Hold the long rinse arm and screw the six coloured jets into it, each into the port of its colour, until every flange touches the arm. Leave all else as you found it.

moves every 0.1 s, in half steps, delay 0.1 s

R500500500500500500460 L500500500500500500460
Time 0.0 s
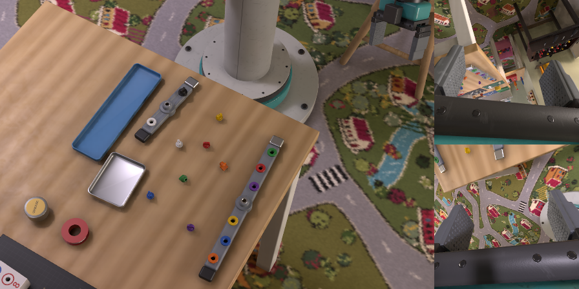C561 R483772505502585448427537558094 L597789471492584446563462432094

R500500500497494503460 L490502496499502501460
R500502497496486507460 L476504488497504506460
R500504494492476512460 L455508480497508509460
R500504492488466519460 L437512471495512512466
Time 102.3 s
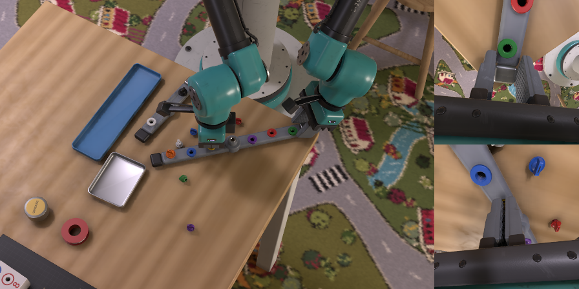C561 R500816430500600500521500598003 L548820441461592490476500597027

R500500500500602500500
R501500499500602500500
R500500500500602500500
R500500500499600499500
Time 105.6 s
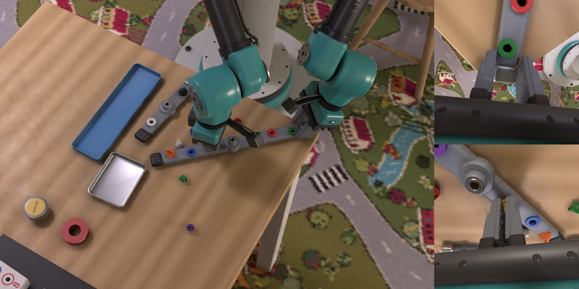C561 R500816430500600501465501406004 L548820441461591490476500597027

hold
R500500500500502500518
hold
hold
hold
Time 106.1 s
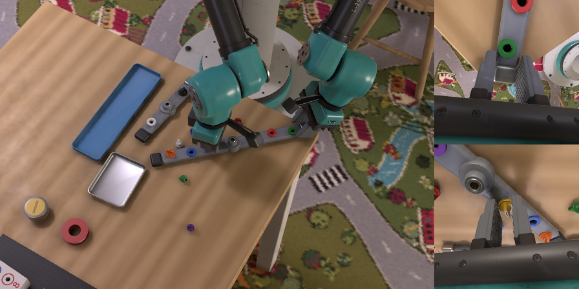C561 R500816430500600501464501407022 L548820441461591490476500597027

hold
hold
R500482500
R500464500500496500495
R497458503500474500500
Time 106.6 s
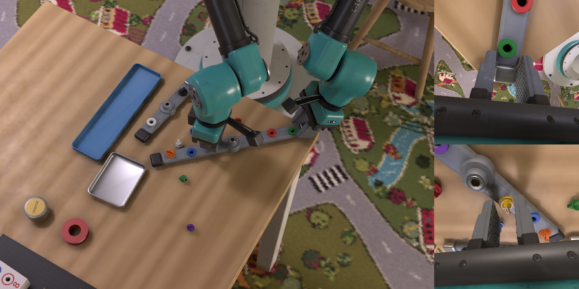C561 R500812430500600500465500406018 L548820441461592490476500597027

R495466506500448500500
R492478509500424500500
R490494510500408500500
R488502510500404500500
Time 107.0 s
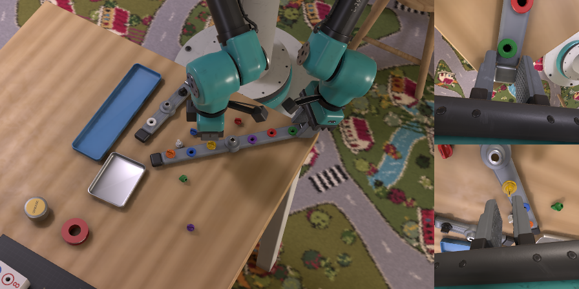C561 R498808432500600500517500401017 L548820441461592490476500597027

R486500512500400500500
R488500510500402500500
R489500512500402500500
R489500512500402500500
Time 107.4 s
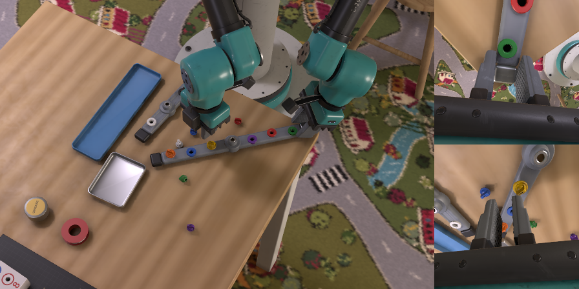C561 R495808435500600500585500447017 L548820441461592490476500597027

R488500510499400501500
R489500512499400501500
R489500512500400500500
R489502512500402500500
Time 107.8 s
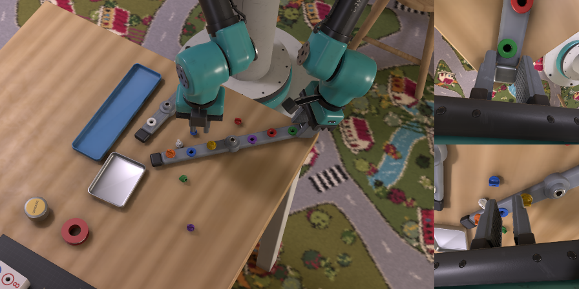C561 R493808437500600500598500519017 L548820441461592490476500597027

R488500510500402500500
R490500510500404500500
R490500510499412501500
R492500509499424501500
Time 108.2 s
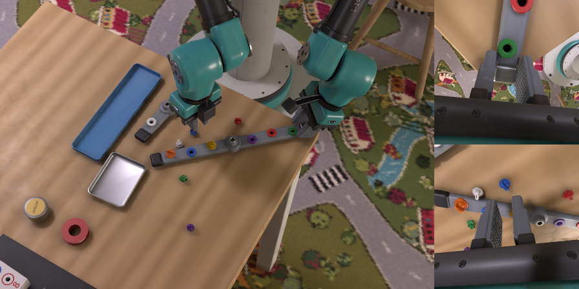C561 R491808439500600499569500573017 L548820441461592490476500597027

R492502506501438501500
R494508503501458501500
R496510504500472500500
hold
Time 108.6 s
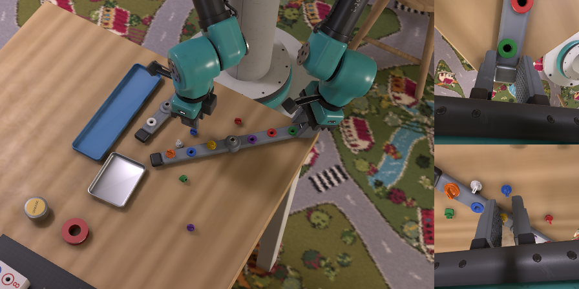C561 R490809441500600500539500592017 L548820441461592490476500597027

R500502500500496500500
hold
hold
R501512499
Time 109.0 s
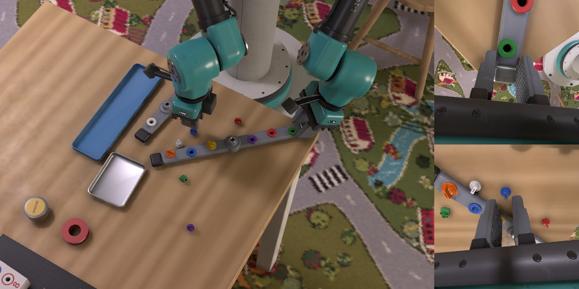C561 R490810441500600500537500593017 L548820441461592490476500597027

R501524499
R503534497
R503536497
R501532499
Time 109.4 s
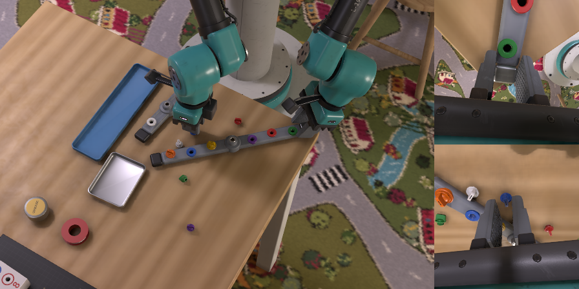C561 R490816440500600500537500593017 L548820441461592490476500597027

R500524500
R500512500
hold
hold
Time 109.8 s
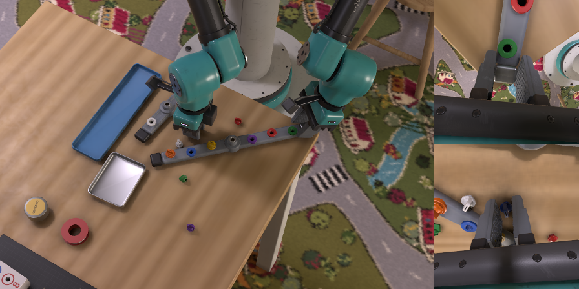C561 R490819440500600500537500593017 L548820441461592490476500597027

R500500500500498500483
hold
hold
hold
hold
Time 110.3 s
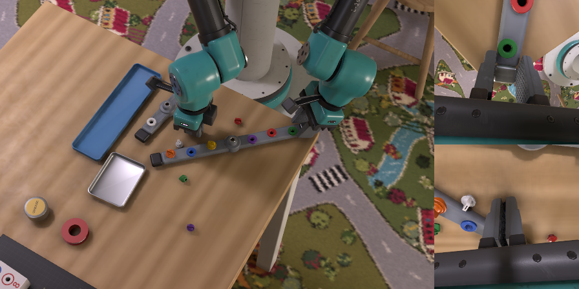C561 R490819440500600500536500593003 L548820441461592490476500597027

hold
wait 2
R500482500
R500464497
R498448487
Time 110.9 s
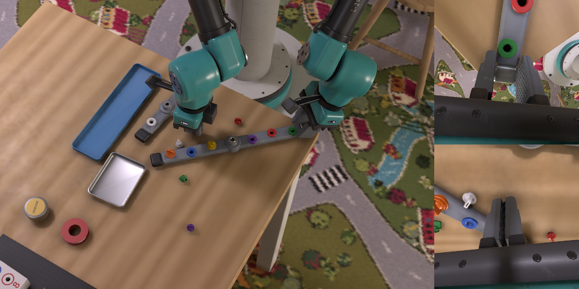C561 R490816440500600500536500593003 L548820441461592490476500597027

R498442476500498500500
R497458456500496500500
R497478442501496501500
R497494448501496501500
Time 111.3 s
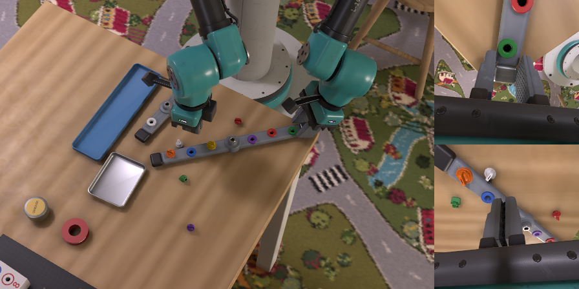C561 R489807431500600500534500594003 L548820441461592490476500597027

R497494462
R498498482
hold
hold
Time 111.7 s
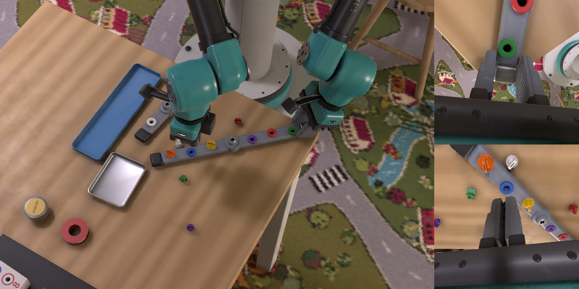C561 R489806426500600500533500594003 L548820441461592490476500597027

hold
R500516500500498500500
R500532497
R500538497500498500500
R500534500
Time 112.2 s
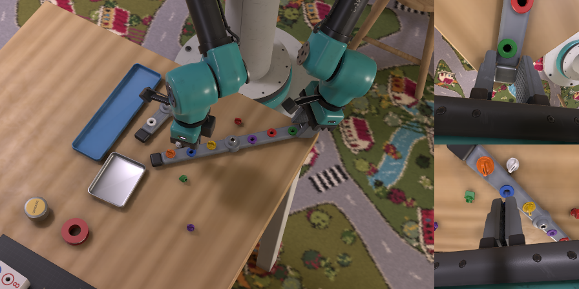C561 R489810426500600500532500595003 L548820441461592490476500597027

R500528500
R500518500500506500500
R500510500499544499500
R499504501499584499500
